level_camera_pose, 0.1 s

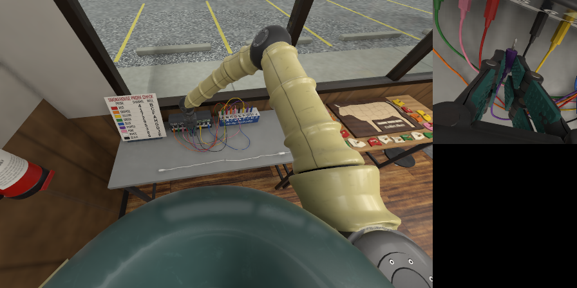R -161 754 621, 0 100 -1, 98 0 19, 12. Base. Head -6 55. Camera 827, 0 82 57, 100 0 0
R460688405500600499598500519012 B500500500 E500500

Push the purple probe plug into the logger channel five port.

R459692408500600500599500516000 E499500
